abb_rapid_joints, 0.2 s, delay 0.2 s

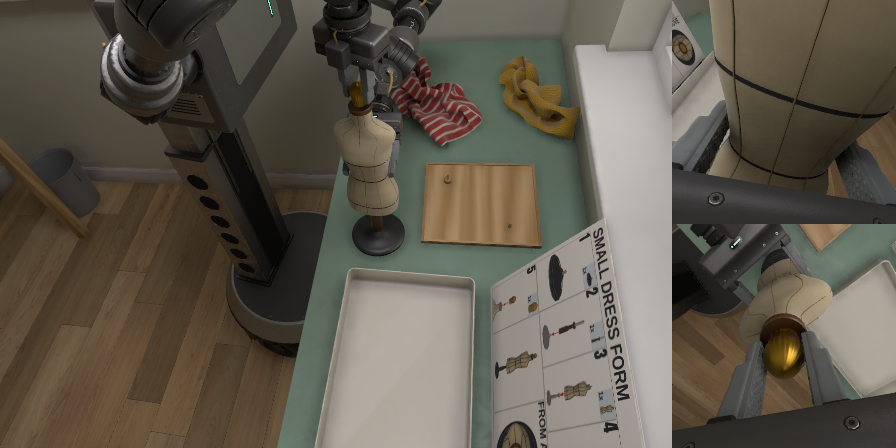R joints 136 23 -105 124 -68 37 -60, 397 -140 1206, 0 0 -100, 96 -28 0, 29. L joints 53 21 -86 117 -9 -21 -123, 398 -143 1016, 16 -96 -23, -99 -16 0, 80. Torso joints 789. Camera 657 -747 1745, -31 51 -80, 93 33 -14
T_ROB_R: MoveAbsJ [135.8,22.6,-104.6,124.4,-68.2,36.7,-60.2], vmax, fine, tool0;
T_ROB_R: g_MoveTo 29.4;
T_ROB_L: MoveAbsJ [53.2,21.1,-86.4,117.2,-9.1,-21.0,-122.9], vmax, fine, tool0;
T_ROB_L: g_MoveTo 79.8;
Set_torso [788.8];

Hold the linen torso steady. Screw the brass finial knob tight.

T_ROB_R: MoveAbsJ [135.1,22.8,-103.5,124.2,-69.4,36.6,-5.5], vmax, fine, tool0;
T_ROB_R: g_MoveTo 27.9;
T_ROB_L: MoveAbsJ [53.3,21.0,-86.4,117.2,-9.3,-21.2,-122.5], vmax, fine, tool0;
T_ROB_L: g_MoveTo 73.7;
